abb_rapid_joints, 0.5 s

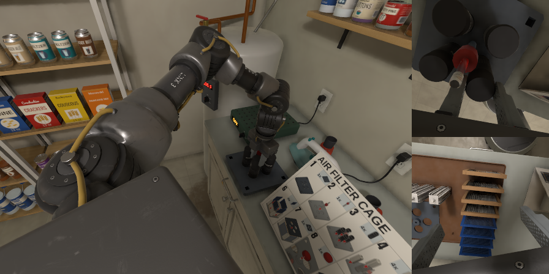R joints 148 62 -127 139 -82 28 161, 342 -390 1238, 0 0 -100, 0 100 0, 110. L joints 100 37 -127 90 -59 8 -45, 550 344 1005, -1 0 -100, -13 -99 0, 38. Torso joints 883. Base. Head 54 43. Camera 99 67 1584, 43 59 -69, 81 -59 0
T_ROB_R: MoveAbsJ [148.1,61.6,-127.3,139.4,-81.7,28.2,161.1], vmax, fine, tool0;
T_ROB_R: g_MoveTo 110.0;
T_ROB_L: MoveAbsJ [100.1,36.9,-127.2,90.4,-59.1,8.2,-44.6], vmax, fine, tool0;
T_ROB_L: g_MoveTo 38.4;
Set_torso [882.8];
Set_base [0.0,0.0,0.0];
Set_head [54.1,43.2];

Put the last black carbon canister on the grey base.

T_ROB_R: MoveAbsJ [148.0,61.6,-127.3,139.4,-81.6,28.0,161.2], vmax, fine, tool0;
T_ROB_L: MoveAbsJ [98.1,36.9,-126.2,89.3,-58.9,7.2,-45.4], vmax, fine, tool0;
T_ROB_L: g_MoveTo 27.6;
Set_torso [883.6];
Set_head [54.0,43.2];
